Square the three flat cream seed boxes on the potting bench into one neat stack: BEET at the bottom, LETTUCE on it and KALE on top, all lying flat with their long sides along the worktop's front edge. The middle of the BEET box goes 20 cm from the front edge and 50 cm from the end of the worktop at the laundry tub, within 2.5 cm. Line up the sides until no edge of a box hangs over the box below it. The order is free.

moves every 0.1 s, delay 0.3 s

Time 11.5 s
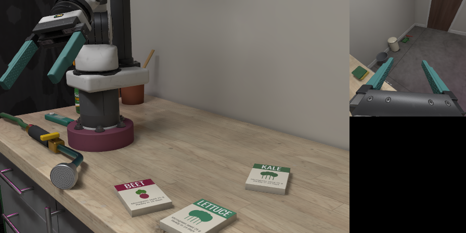C515 R447527394479553418408516535080

hold
R504505502504498501500
R511512506510495503500
R517517508514492504500
R520519509515491503500
R521520510515490501500
R521520510514488500500
R521520510513487499500
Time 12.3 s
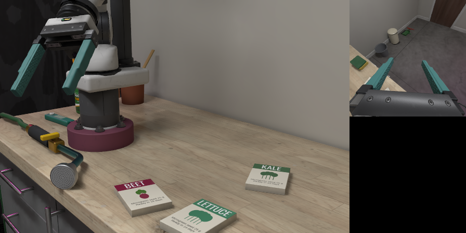C515 R452532396482563425405508529080

R521520510512486497500
R522520509511485496500
R522521509509485495500
R520520510507486495500
R516517508504488495500
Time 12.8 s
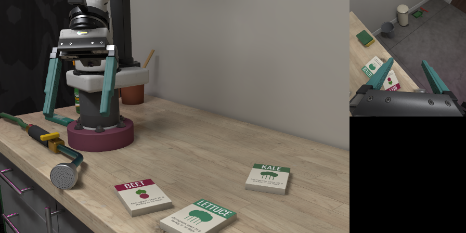C515 R463543401498579439400505509080

R513514506502490496500
R514516505500491496500
R518520507499490496500
R519522507497489496500
R519523507496489498500
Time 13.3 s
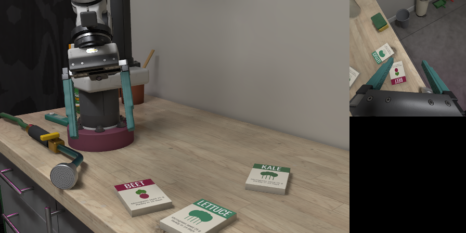C515 R472551405517584449402512487080

R517524506495490500500
R516523506494491502500
R515523506493492505500
R514523505492492508500
R510519504494493508500
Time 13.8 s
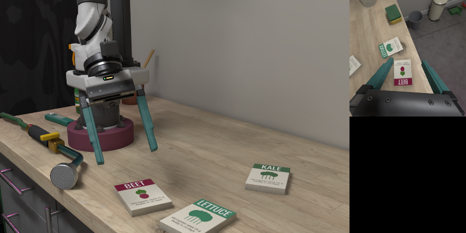C515 R481563408529580448406514469080

R505510502497496505500
hold
hold
R495504513506500502500
R490509527513499505500
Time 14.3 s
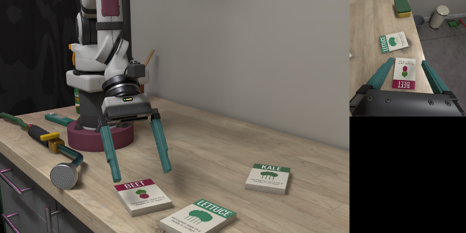C515 R486571410526578443409500458080

R489512532516499507500
R490512528515500506500
R494508518510500504500
hold
hold
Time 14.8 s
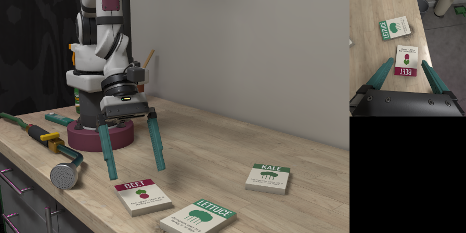C515 R483575420521588457409501457080

R500500500
R500502500
R500508500499500500500
R500515500498500499500
R500517500
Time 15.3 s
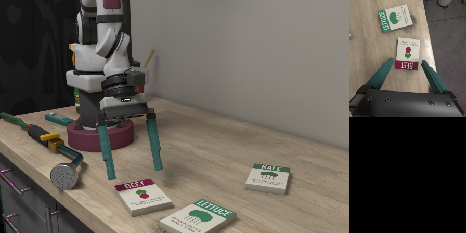C515 R482577423519591462409501458080

R500514500
R500510500
R500507500
R500504500
hold
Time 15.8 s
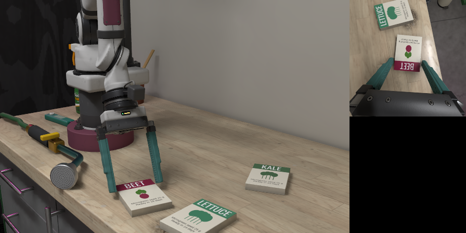C515 R482583423520590461409501458080

hold
hold
R500500500500500500497
hold
hold
R500499500500500500497
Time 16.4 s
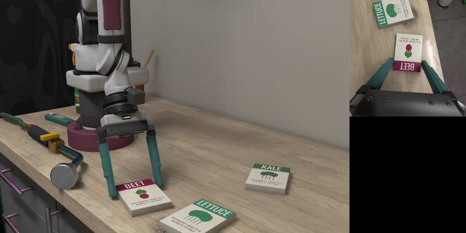C515 R482585423520590461409501458080

hold
R500500500500500500497
hold
hold
R502494500
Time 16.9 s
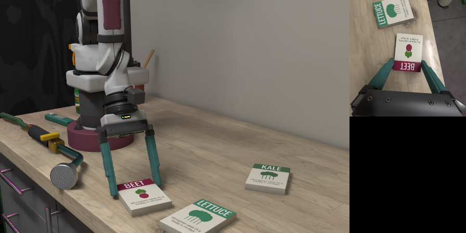C515 R482585423520590461409501458074

R507484500501498500500
R519479499501496500500
R534483497500493500500
R546489495500491499500
R552495495500490498500
R552498495500490498500
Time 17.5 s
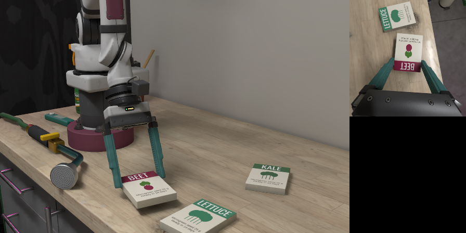C515 R485580423520590462411501455074

R547502496500491499500
R542504497500492499500
R537505498500494499500
R527504498500495499500
R514502499
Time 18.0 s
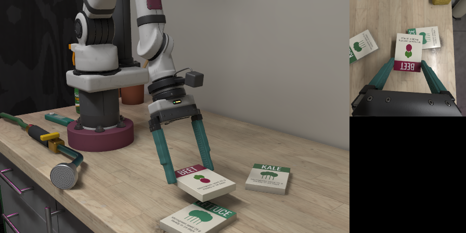C515 R510577420527590466419502441074

hold
hold
hold
R504505500
R508510499
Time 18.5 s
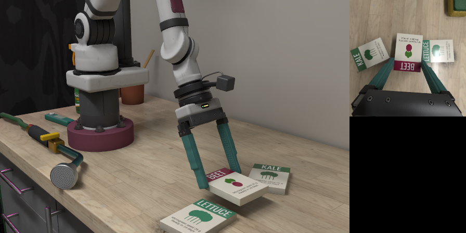C515 R521578420530590468423502436074

R507513499
R503513500
R501510500
R500506500
R500503500
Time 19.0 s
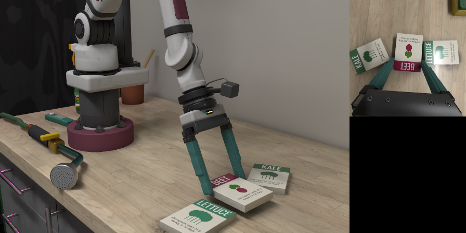C515 R523582419530590468423503436074

hold
hold
hold
R500500500500500500506
hold
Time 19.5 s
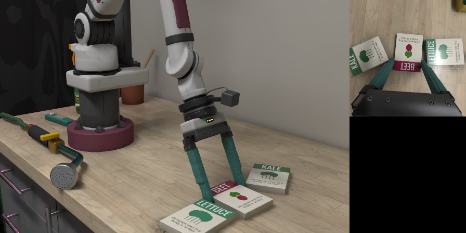C515 R523585419530590468423503436074

hold
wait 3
R500490500
R500481500501502500500
R498482498504508500500
R497488496507514500500
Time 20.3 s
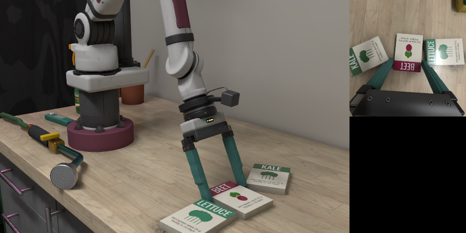C515 R523585419530590468423503436080

R496493492508517501500
R494495490506518502500
R493497488504519504500
R493497487502520505500
R493497487500520505500
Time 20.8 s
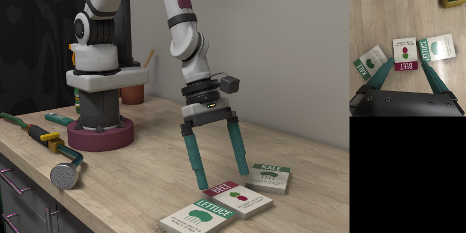C515 R522577417524593472412508453080

R493497488499519506500
R493498489498519506500
R494498489496519506500
R494498489495519505500
R494499489494518505500
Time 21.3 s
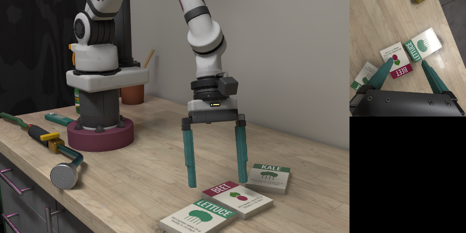C515 R518576411505595468401500485080

R494499489493518505500
R494499489493518505500
R494499489492518504500
R494500490491517503500
R494500490490517503500
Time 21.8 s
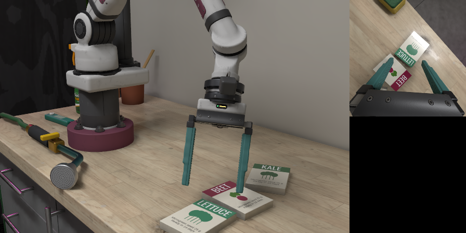C515 R515575405484591461402491519080

R494500490490517503500
R494500490490517503500
R494501490489517502500
R494501490488516502500
R495500491489514501500
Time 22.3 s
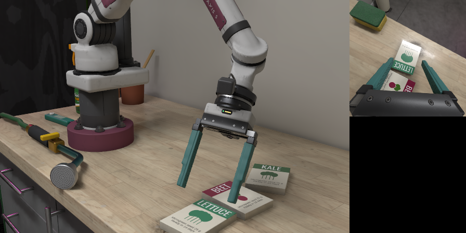C515 R512575400466583455414492550080

R497500494493509501500
R499500498
hold
hold
R498510499
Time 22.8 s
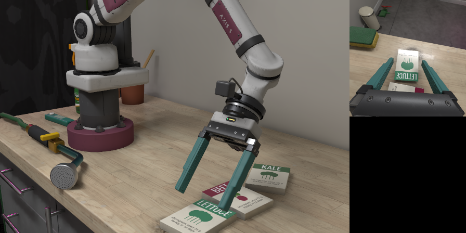C515 R510576396453574452428500569080

R496519498
R497520499
R499515500
R500510500
R500507500
hold
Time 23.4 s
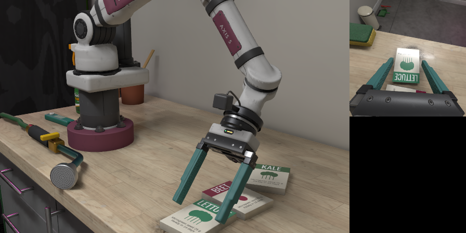C515 R509581396453574452428500569080

hold
hold
R500500500500500500497
R500500500500500500496
hold
R500500500500500500497
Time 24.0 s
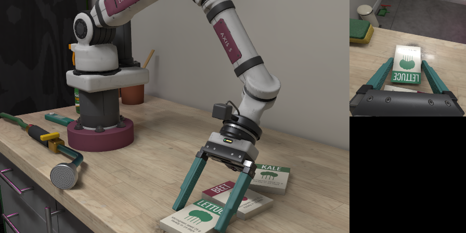C515 R508584396454574452428500569080

hold
hold
R500495500
R500485500
R500481500502496499500
R502486500507490498500
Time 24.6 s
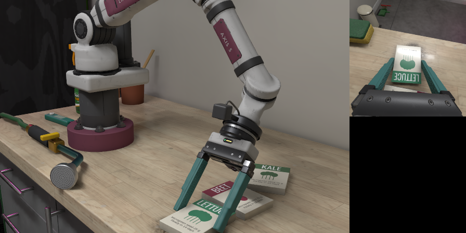C515 R509585396454574452428500569074

R503492501510485498500
R504495501511483497500
R504495502510483497500
R505495504509483496500
R506496505509483495500
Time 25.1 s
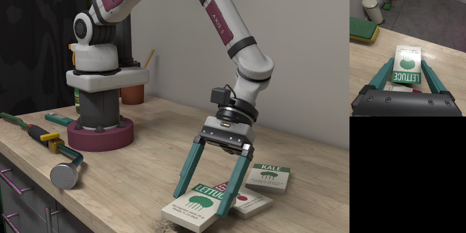C515 R509578396461579453420496559074

R506497505508482495500
R507497505507482495500
R507498506506482494500
R507498506505482493500
R507498506504482493500
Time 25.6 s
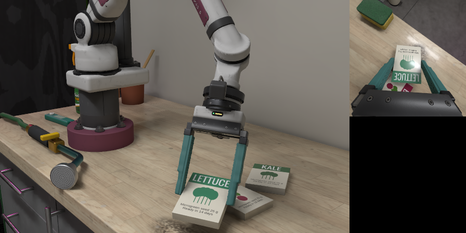C515 R512576398482588457405495531074

R508498506503482493500
R508499506501481492500
R508499506499481492500
R508499506497482493500
R508500506495483493500
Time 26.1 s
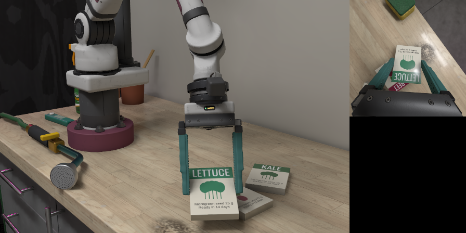C515 R516575401505592462400505498074

R507502506494484494500
R507503506492485495500
R506503505490486497500
R506502504488486498500
R506502504487487499500
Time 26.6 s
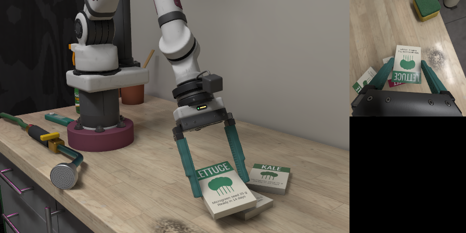C515 R520575403529588462407516466074

R505503504487488501500
R504503503486489503500
R503502502489492503500
R501501501495496501500
hold
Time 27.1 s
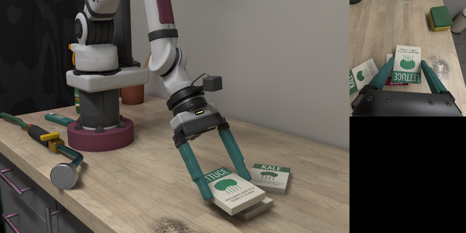C515 R523576406541578453419508442074

hold
R500499500500500500500
hold
hold
R506501509
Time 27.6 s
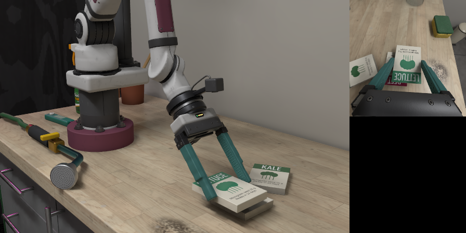C515 R523576406543574449423501436074

R510501516
R511501518
R509503515
R506507509
R502511504
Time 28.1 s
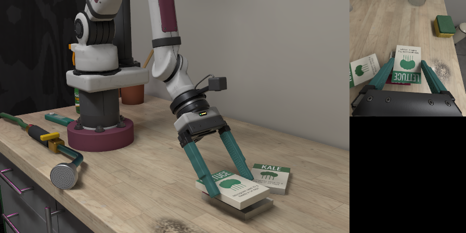C515 R526576409543574449423500436074

R500510501
R500507500
hold
hold
hold
